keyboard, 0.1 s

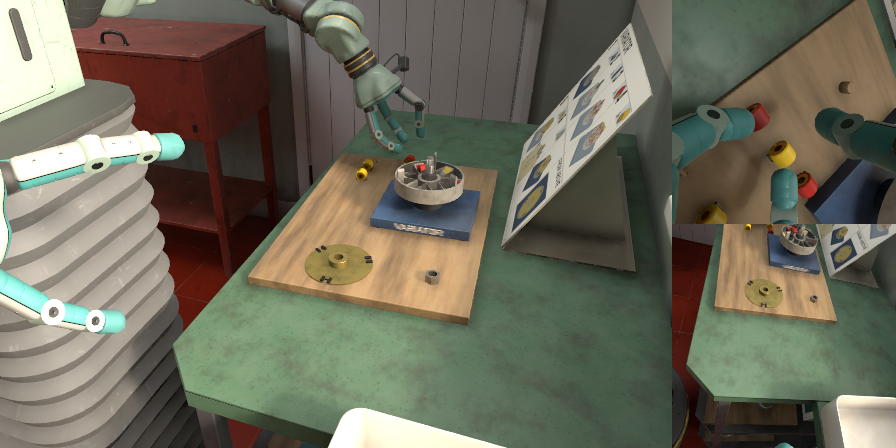R -183 208 362, 48 45 75, 78 18 -60, 142, tips 0 -82 147, 71 41 147, -71 41 147. L 122 426 1005, 52 84 -17, 79 -55 -27, 42, tips 0 30 146, 25 -15 147, -25 -14 146. Base. Camera 1323, -1 52 85, 100 3 0

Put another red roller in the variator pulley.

L> d1 f4 w1 x1
